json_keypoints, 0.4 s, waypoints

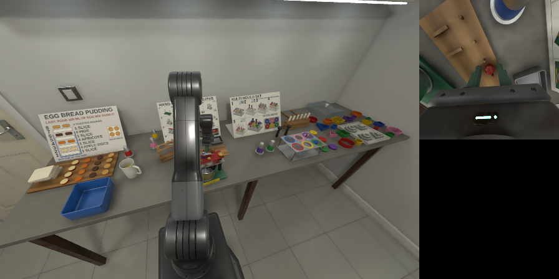R 576 -188 24, 0 0 -100, 94 -34 0, 36. Base. Camera -86 -24 685, 74 -20 -65, -27 -96 0
{"arm": {"points": [576.1, -188.4, 144.3, 549.8, -178.6, 24.3, 602.3, -197.7, 24.3]}, "base": [0.0, 0.0, 0.000]}

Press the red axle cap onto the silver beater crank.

{"arm": {"points": [576.8, -188.4, 143.7, 565.3, -184.1, 23.8, 588.3, -192.4, 23.7]}, "base": [0.0, 0.1, 0.000]}
